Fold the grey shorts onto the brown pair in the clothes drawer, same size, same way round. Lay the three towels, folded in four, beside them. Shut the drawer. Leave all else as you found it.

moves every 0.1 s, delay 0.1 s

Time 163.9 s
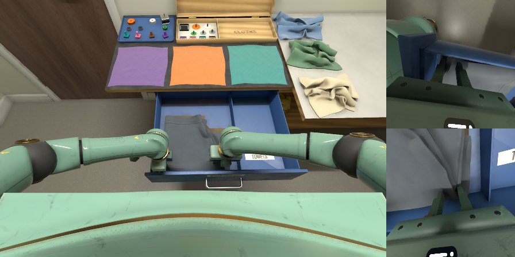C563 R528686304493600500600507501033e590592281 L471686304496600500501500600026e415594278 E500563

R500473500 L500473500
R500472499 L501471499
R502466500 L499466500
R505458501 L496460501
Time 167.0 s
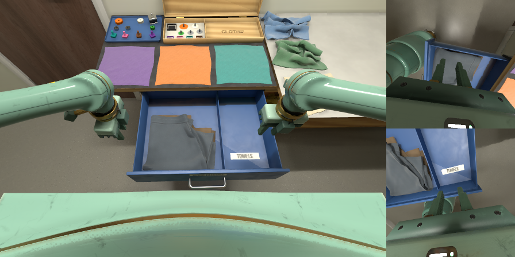C563 R561636314493600500600507501033e623561276 L444636314496600500500500600026e385566278 E500563

B498451500
B498449499
B498446499
B498445499
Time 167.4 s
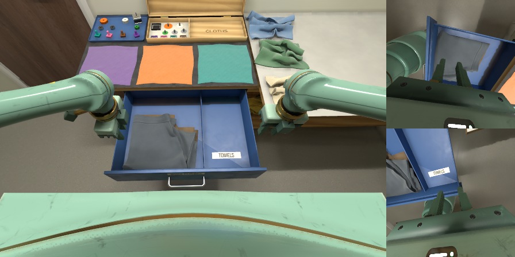C563 R561636314493600500600507501033e623561276 L444636314496600500500500600026e385566278 E500563

B498443500
B498443500
B497442500
B497444499
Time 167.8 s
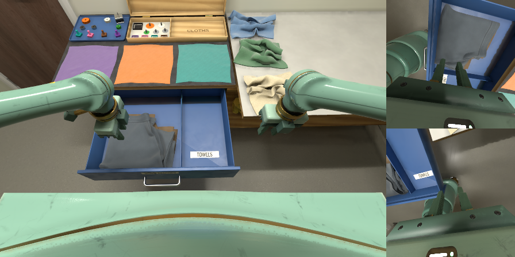C563 R561636314493600500600507501033e620561276 L444636314496600500500500600026e381566278 E500563

B498445499
B498448499
B498450500
B498452500
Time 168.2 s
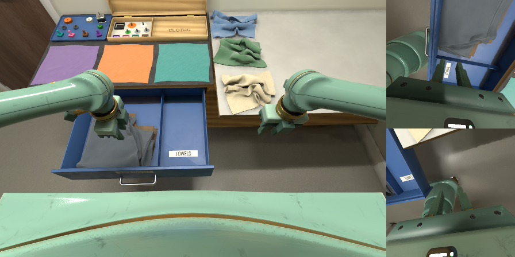C563 R561636314493600500600507501033e623561276 L444636314496600500500500600026e385566278 E500563

B498456500
B499461499
B499466499
B499471500
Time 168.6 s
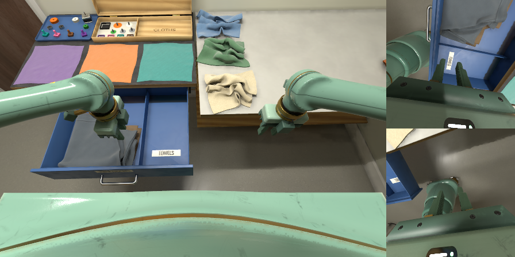C563 R561636314493600500600507501033e623561276 L443635314496600500500500600026e384566278 E500563

B499476500
B499481500
B499487500
B500493500
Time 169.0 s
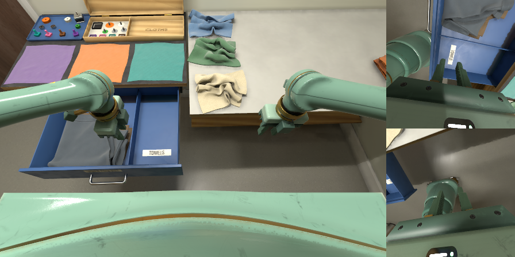C563 R561636314493600500600507501033e623561276 L443635314496600500500500600026e384566278 E500563

B501496500
B505492500
B510484500
B514475500
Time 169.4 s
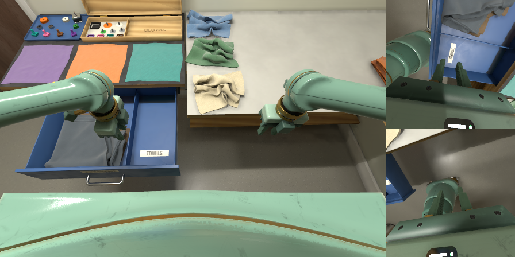C563 R561636314493600501600507501033e624561277 L444636314496600501500499600026e386566279 E500563

B519468500
B523462500
B525456500
B527453501
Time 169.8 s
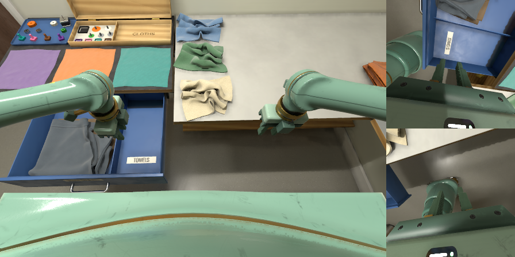C563 R561636314493600500600507501033e624561276 L444636314496600500500500600026e385566278 E500563

B528453501
B528453500
B526455500
B523460500
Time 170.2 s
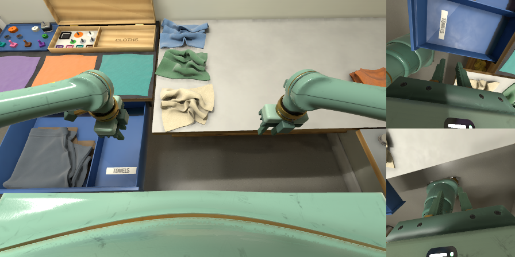C563 R561636314493600500600507501033e623561276 L444636314496600500500500600026e384566278 E500563

B520465500
B516471500
B511480500
B507489500
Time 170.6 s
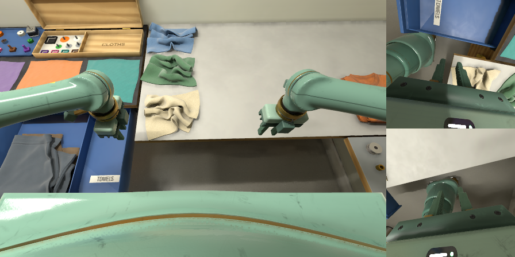C563 R561636314493600500600507501033e622561276 L443635314496600500500500600026e384566278 E500563

hold
hold
hold
hold
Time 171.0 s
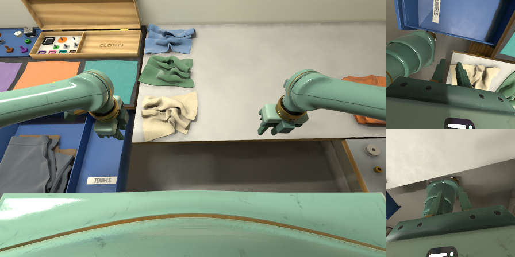C563 R561636314493600500600507501033e624561276 L444636314496600500500500600026e385566278 E500563

hold
hold
hold
E504493
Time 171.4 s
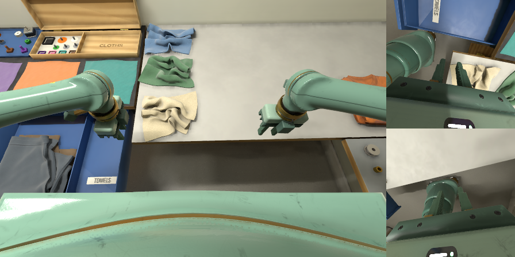C563 R561636314493600500600507501033e623561276 L444636314496600500500500600026e385566278 E500563

E513473
E524451
E528442
E522455
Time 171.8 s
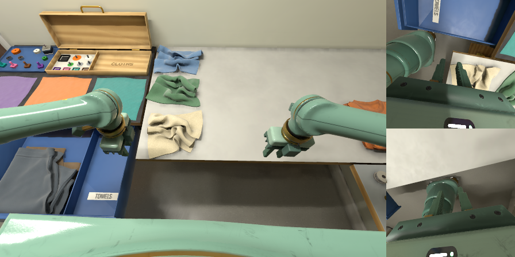C553 R568639306493600501599507491033e627564262 L451639316496600501510500600026e389569286 E505552

hold
hold
hold
hold
